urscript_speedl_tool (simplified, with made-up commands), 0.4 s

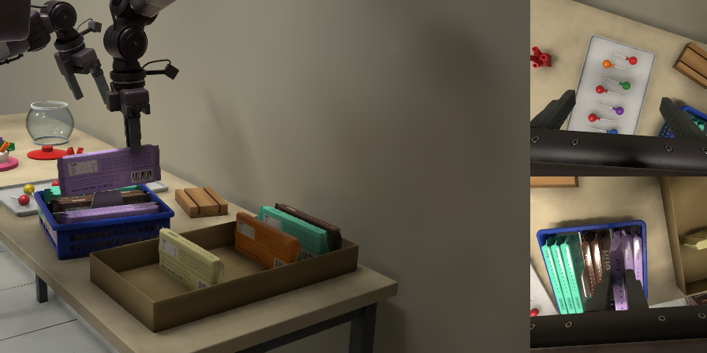R -251 360 1404, 6 100 3, 44 0 -90, 18. L -409 323 1731, 29 93 24, 74 -6 -67, 110. Base. Camera 564, 1 28 96, 100 -4 0

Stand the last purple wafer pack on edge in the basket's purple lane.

right: speedl(in_tool([-0.015, -0.003, 0.061, 0.00, 0.00, 0.00]), a=5)
right: rq_move(220)
left: speedl(in_tool([0.000, 0.000, 0.000, 0.00, 0.00, 0.00]), a=5)
left: rq_move(0)
set_base([0.000, 0.000, 0.000])
